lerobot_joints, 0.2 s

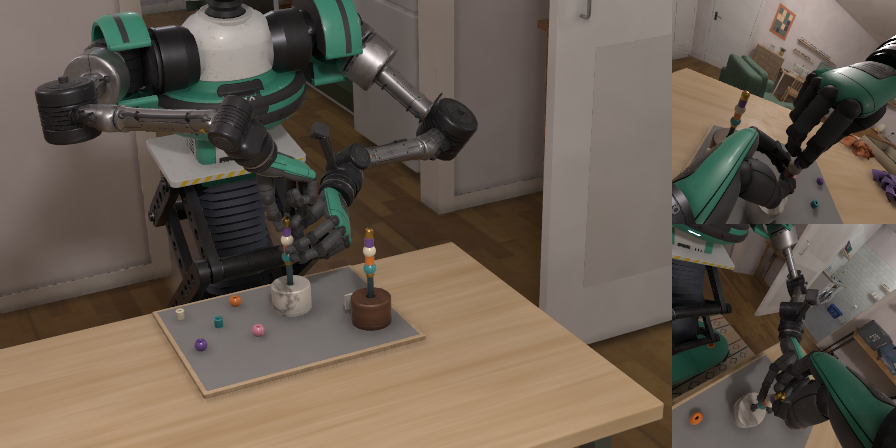R joints 102 33 -88 71 127 -84 -75, 535 -80 166, 0 1 -100, -39 92 1, 10, tips 15 34 125, 24 58 126, 7 59 126, -10 41 66, -21 39 59. L joints 53 36 -63 112 18 -38 115, 537 -74 114, 15 -89 -42, -99 -17 1, 9, tips 15 -33 124, 23 -55 125, 7 -58 125, -10 -43 56, -22 -42 51. Torso joints 217. Base. Camera 2057 -626 884, -84 35 -41, 40 91 -4
{"right_j1.pos": 102.2, "right_j2.pos": 32.7, "right_j3.pos": -87.6, "right_j4.pos": 71.4, "right_j5.pos": 127.2, "right_j6.pos": -84.1, "right_j7.pos": -74.7, "right_grip.pos": 10, "right_thumb_x.pos": 15.1, "right_thumb_y.pos": 34.1, "right_thumb_z.pos": 124.7, "right_index_x.pos": 23.7, "right_index_y.pos": 57.9, "right_index_z.pos": 126.2, "right_middle_x.pos": 6.6, "right_middle_y.pos": 59.2, "right_middle_z.pos": 125.5, "right_ring_x.pos": -9.6, "right_ring_y.pos": 40.6, "right_ring_z.pos": 65.6, "right_little_x.pos": -21.2, "right_little_y.pos": 39.0, "right_little_z.pos": 59.4, "left_j1.pos": 53.0, "left_j2.pos": 36.0, "left_j3.pos": -62.6, "left_j4.pos": 112.4, "left_j5.pos": 17.5, "left_j6.pos": -37.9, "left_j7.pos": 115.0, "left_grip.pos": 9, "left_thumb_x.pos": 15.1, "left_thumb_y.pos": -32.6, "left_thumb_z.pos": 123.9, "left_index_x.pos": 23.2, "left_index_y.pos": -54.9, "left_index_z.pos": 125.3, "left_middle_x.pos": 6.8, "left_middle_y.pos": -58.2, "left_middle_z.pos": 124.8, "left_ring_x.pos": -10.1, "left_ring_y.pos": -42.8, "left_ring_z.pos": 56.1, "left_little_x.pos": -22.0, "left_little_y.pos": -42.1, "left_little_z.pos": 51.1, "t1.pos": 217.0, "forward.pos": 0.0, "left.pos": 0.0, "turn_left.pos": 0.0}

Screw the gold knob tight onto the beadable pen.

{"right_j1.pos": 102.3, "right_j2.pos": 34.6, "right_j3.pos": -87.6, "right_j4.pos": 74.2, "right_j5.pos": 126.4, "right_j6.pos": -81.0, "right_j7.pos": -70.3, "right_grip.pos": 0, "right_thumb_x.pos": 15.1, "right_thumb_y.pos": 40.1, "right_thumb_z.pos": 124.7, "right_index_x.pos": 23.7, "right_index_y.pos": 55.9, "right_index_z.pos": 125.2, "right_middle_x.pos": 6.6, "right_middle_y.pos": 53.2, "right_middle_z.pos": 125.5, "right_ring_x.pos": -9.6, "right_ring_y.pos": 40.8, "right_ring_z.pos": 66.0, "right_little_x.pos": -20.7, "right_little_y.pos": 39.3, "right_little_z.pos": 59.2, "left_j1.pos": 53.0, "left_j2.pos": 35.9, "left_j3.pos": -62.6, "left_j4.pos": 112.3, "left_j5.pos": 17.4, "left_j6.pos": -37.9, "left_j7.pos": 115.1, "left_grip.pos": 0, "left_thumb_x.pos": 16.0, "left_thumb_y.pos": -49.5, "left_thumb_z.pos": 118.0, "left_index_x.pos": 21.5, "left_index_y.pos": -46.3, "left_index_z.pos": 122.1, "left_middle_x.pos": 6.1, "left_middle_y.pos": -49.7, "left_middle_z.pos": 121.0, "left_ring_x.pos": -10.2, "left_ring_y.pos": -42.9, "left_ring_z.pos": 55.7, "left_little_x.pos": -21.7, "left_little_y.pos": -42.2, "left_little_z.pos": 51.3, "t1.pos": 216.9, "forward.pos": 0.0, "left.pos": 0.0, "turn_left.pos": 0.0}
